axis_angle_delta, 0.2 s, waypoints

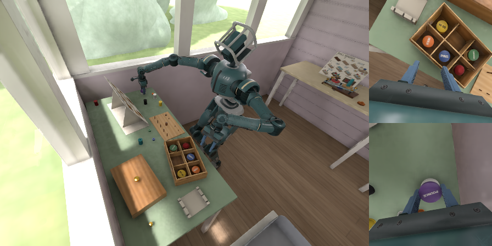R 549 -521 24, 0 0 -100, -4 -100 0, 50. L 468 370 159, 37 11 -92, 30 -95 1, 56. Base. Camera 943 802 949, -40 -59 -70, -86 50 8

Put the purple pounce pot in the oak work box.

right position: 0.0 0.0 0.0; rotation: -0.96 -0.16 -0.22 0.1; gripper: 3.9
base: 0.0 0.0 0.0
